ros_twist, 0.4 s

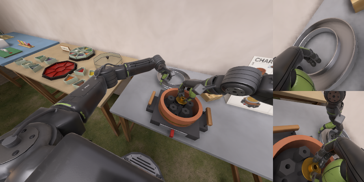R 447 -80 150, -2 1 -100, 80 61 -1, 15, tips 15 31 124, 23 63 125, 6 59 125, -10 42 59, -21 41 53. L 663 31 45, 3 -1 -100, -86 51 -4, 70, tips 15 -4 124, 24 -89 126, 6 -89 125, -9 -40 66, -21 -39 59. Base. Head 23 48. Camera 97 30 514, 61 26 -75, 39 -92 0

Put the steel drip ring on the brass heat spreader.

right_twist: {linear: {x: -0.001, y: 0.000, z: -0.037}, angular: {x: 0.00, y: 0.00, z: 0.00}}
right_gripper: {position: 0.000}
right_thumb: {thumb_x: 0.001, thumb_y: 0.024, thumb_z: -0.008}
right_index: {index_x: -0.001, index_y: -0.015, index_z: -0.005}
right_middle: {middle_x: 0.000, middle_y: -0.012, middle_z: -0.004}
right_ring: {ring_x: 0.000, ring_y: 0.001, ring_z: -0.004}
right_little: {little_x: -0.001, little_y: 0.000, little_z: -0.004}
left_twist: {linear: {x: 0.000, y: 0.000, z: -0.040}, angular: {x: 0.00, y: 0.00, z: 0.00}}
left_gripper: {position: 0.055}
left_thumb: {thumb_x: -0.002, thumb_y: -0.025, thumb_z: 0.000}
left_index: {index_x: -0.001, index_y: 0.019, index_z: 0.000}
left_middle: {middle_x: 0.000, middle_y: 0.020, middle_z: 0.000}
left_ring: {ring_x: 0.000, ring_y: 0.000, ring_z: 0.000}
left_little: {little_x: 0.000, little_y: 0.000, little_z: 0.000}
cmd_vel: {linear: {x: 0.000, y: 0.000}, angular: {z: 0.000}}
head: {pan: 0.00, tilt: 0.00}
